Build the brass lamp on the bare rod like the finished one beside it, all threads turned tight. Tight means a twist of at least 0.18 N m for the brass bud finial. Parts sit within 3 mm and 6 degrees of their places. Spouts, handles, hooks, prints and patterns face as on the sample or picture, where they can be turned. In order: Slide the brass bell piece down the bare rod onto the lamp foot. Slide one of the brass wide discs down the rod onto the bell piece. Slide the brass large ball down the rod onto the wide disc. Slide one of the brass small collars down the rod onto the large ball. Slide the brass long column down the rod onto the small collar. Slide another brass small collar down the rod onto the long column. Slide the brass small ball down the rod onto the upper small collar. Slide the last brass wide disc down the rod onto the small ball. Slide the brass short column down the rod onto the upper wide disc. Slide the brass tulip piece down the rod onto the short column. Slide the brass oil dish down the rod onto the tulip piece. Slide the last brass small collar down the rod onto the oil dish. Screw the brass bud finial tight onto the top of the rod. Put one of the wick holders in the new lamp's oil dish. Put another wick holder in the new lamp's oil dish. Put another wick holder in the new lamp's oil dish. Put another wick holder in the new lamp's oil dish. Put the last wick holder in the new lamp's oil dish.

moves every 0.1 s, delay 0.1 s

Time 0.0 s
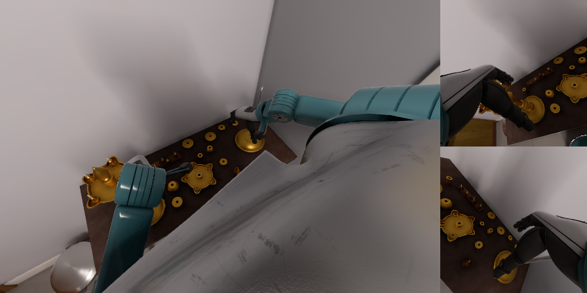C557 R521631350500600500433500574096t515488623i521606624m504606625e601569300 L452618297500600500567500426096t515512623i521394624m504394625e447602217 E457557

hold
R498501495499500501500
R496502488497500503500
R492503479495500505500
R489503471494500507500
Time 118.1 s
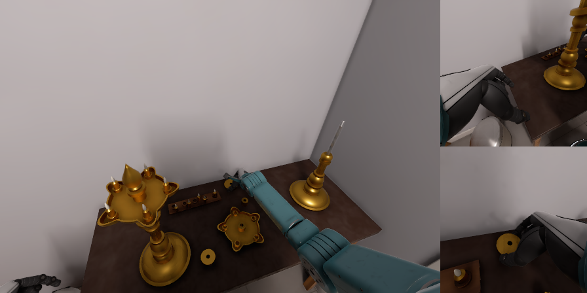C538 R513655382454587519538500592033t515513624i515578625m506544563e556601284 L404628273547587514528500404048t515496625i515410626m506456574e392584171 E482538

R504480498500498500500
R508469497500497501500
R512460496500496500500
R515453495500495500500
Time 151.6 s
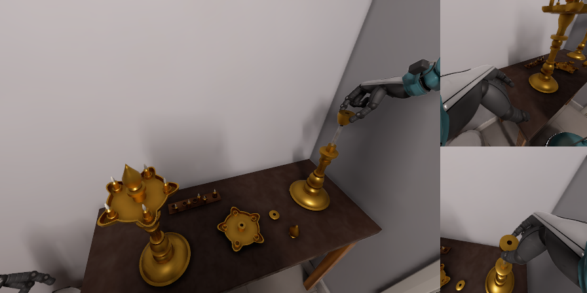C538 R595563369450586498496500600023t515519624i515571625m507545562e611563288 L401622272567574502504499400048t515496625i515410626m506456574e386582178 E482538

R500517499
R500528499
R500538500
R500536500
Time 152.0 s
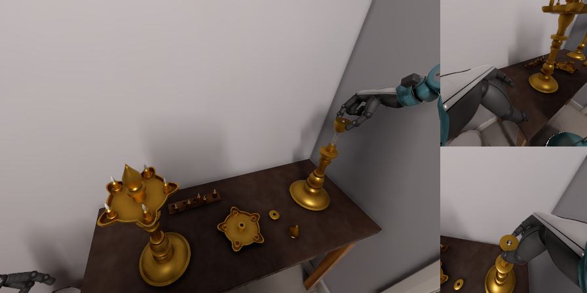C538 R595573369450586498496500600023t515520624i515571625m507545562e611569285 L401622272567574502504499400048t515496625i515410626m506456574e386582178 E482538

R500525499
R500514499
R500507500
R500504500
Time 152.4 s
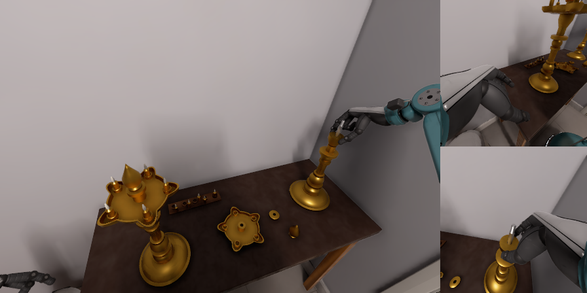C538 R595583369450586498496500600023t515520624i515571625m507545562e610573283 L401622272567574502504499400048t515496625i515410626m506456574e386582178 E482538

hold
Rt501517496
hold
Rt500513497i501486497
Rt500504499i500495499
R500499500t500499500i500501500
Ri501502500
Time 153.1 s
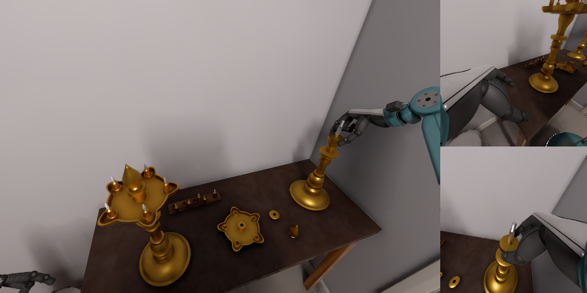C538 R595584369450587498496500600025t515518624i515572625m507545562e610573283 L401622272567574502504499400048t515496625i515410626m506456574e386582178 E482538

R500498500t501499500i501502500
R504495500t500498500i500502500
R508492500500501500500t500495500i500506500m500499502
R510484499500503498500t500493500i500508500m500499506
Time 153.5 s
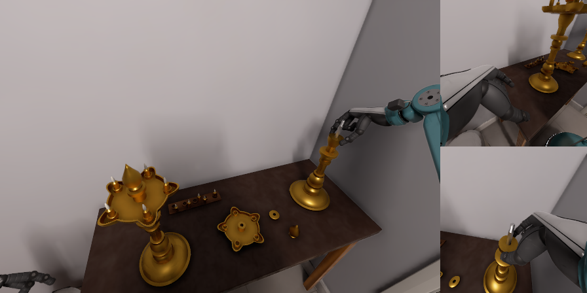C538 R597582369450587498496500600030t515515624i515576625m507545563e611572283 L401622272567574502504499400048t515496625i515410626m506456574e386582178 E482538

R509473497500507497500t500495500i500507500
R507461495500510496500t500498500m500500506
R504453493500511496500m500500506
R490455491500509497500
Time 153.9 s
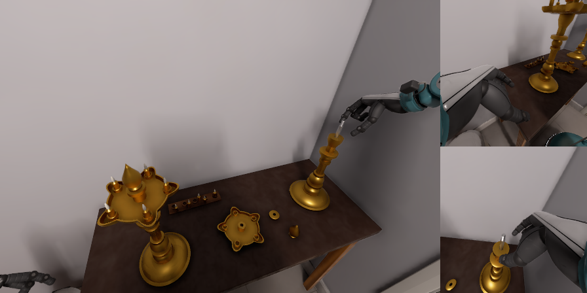C538 R600567367455589504509500600037t515511624i515582625m507544571e614565283 L401622272567574502504499400048t515496625i515410626m506456574e386582178 E482538

R475464488500506498500m500500503
R461485487500500501500
R454507487500495503500
R453523488500492504500 L500500500
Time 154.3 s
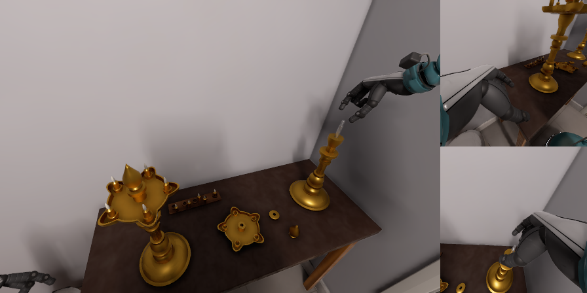C538 R586560362455589505511500599037t515511624i515582625m507544574e614566283 L401622272567574502504499400048t515496625i515410626m506456574e386582178 E482538

R455529488500491504500
R458533488500490504500
R461536488500490504500
R463539488500491504500
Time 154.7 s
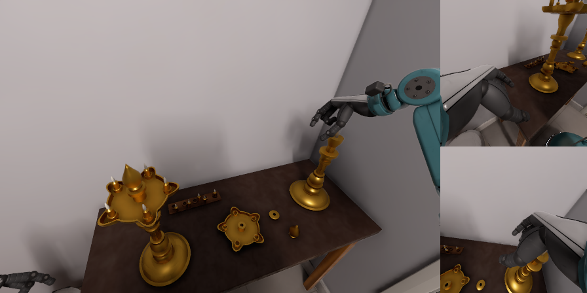C538 R567573357450587499497500600037t515511624i515582625m507544574e608578280 L401622272567574502504499400048t515496625i515410626m506456574e386582178 E482538

R464540487499492503500
R465541486499492503500
R466543486500492502500
R468544486500493502500
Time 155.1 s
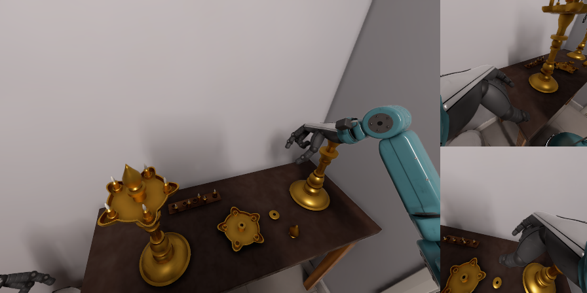C538 R552591351447585492485500599037t515511624i515582625m507544574e602590274 L401622272567574502504499400048t515496625i515410626m506456574e386582178 E482538

R470544486500493501500e483524483
R471544485500494501500
R472545484500495500500
R474546483500495499500
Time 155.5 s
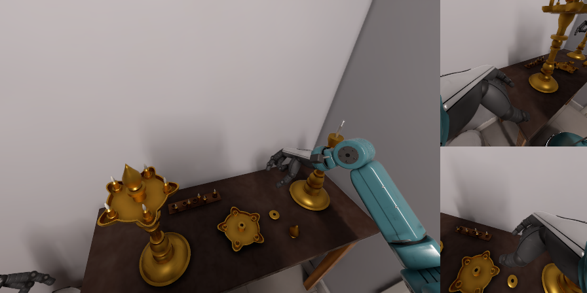C538 R539609345447584488477500597037t515511624i515582625m507544574e596599266 L401622272567574502504499400048t515496625i515410626m506456574e386582178 E482538

R475547483500495499500
R476548483500496499500
R478547483500498498500
R481542483501499498500
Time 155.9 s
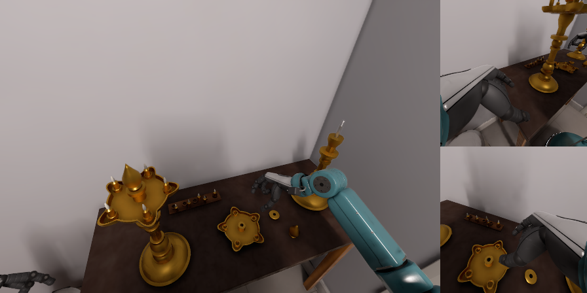C538 R529630338450585485471500596037t515511624i515582625m507544574e590605258 L401622272567574502504499400048t515496625i515410626m506456574e386582178 E482538

R484537485501499498500
R489528489501499498500
R493519492
R497509496500500499500
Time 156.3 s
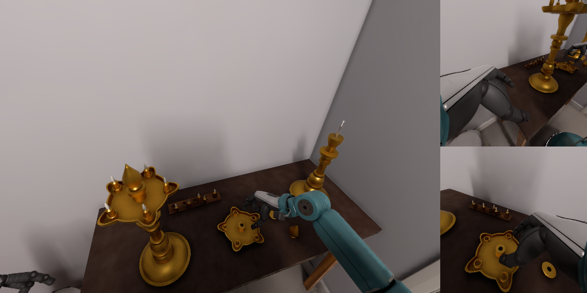C538 R524642332452586485470500595037t515511624i515582625m507544574e586608252 L401622272567574502504499400048t515496625i515410626m506456574e386582178 E482538

R499503499
hold
hold
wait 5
R497506500t500505500i500495500
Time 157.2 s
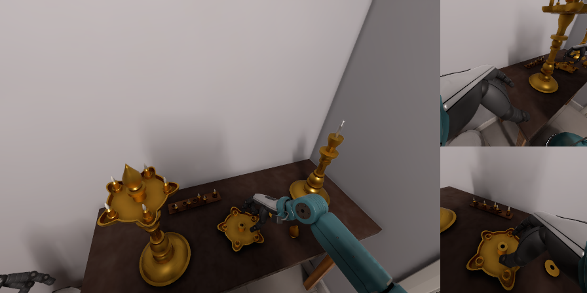C538 R524643332452587485470500595037t515511624i515582625m507544574e586608252 L401622272567574502504499400048t515496625i515410626m506456574e386582178 E482538

R494511500
R493513500t500505500i500495500
R494512500t500504500i500495500
R495510500t500504500i500495500
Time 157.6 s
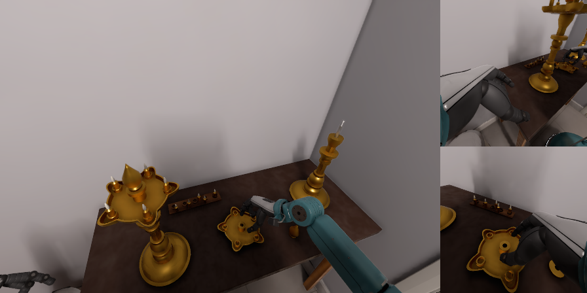C538 R522647332452587485470500595029t515516624i515577626m507544574e584609252 L401622272567574502504499400048t515496625i515410626m506456574e386582178 E482538

R495509499t500504500i500495500
R496508499t500504500i500495500
R497506500t500504500i500495500
R498504500t500504500i500494500
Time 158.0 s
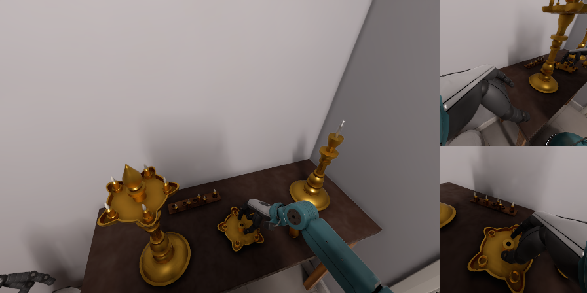C538 R520651332452587485470500595022t516520624i515571626m507544574e582609252 L401622272567574502504499400048t515496625i515410626m506456574e386582178 E482538

R499502500t500504500i500494500
Rt499504500i500494500
Rt499504500i500494500
R500500500t499500500i500498500
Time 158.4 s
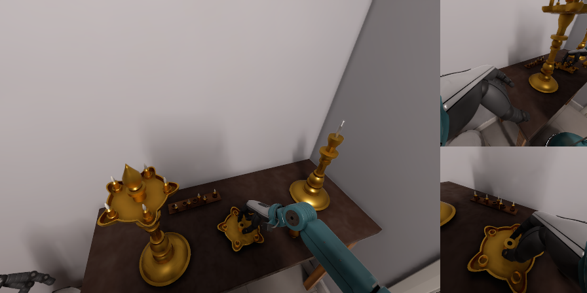C538 R519652332452587485470500595015t515524625i515565626m507544574e582610252 L401622272567574502504499400048t515496625i515410626m506456574e386582178 E482538

Rt500508498i501491497
Rt502516496i503484494m500500497
Rt502522493i503479492
Rt502521494i503481493m500500497
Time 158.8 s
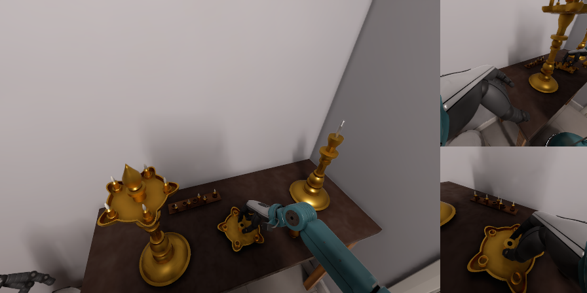C538 R519652332452587485470500595012t515526624i515562625m507544571e582610252 L401622272567574502504499400048t515496625i515410626m506456574e386582178 E482538

Rt502518495i503483494m500500497
Rt501511498i502489497m500500497
Rt501509498i501491498m500500497
Rm500500497
Rm500500497
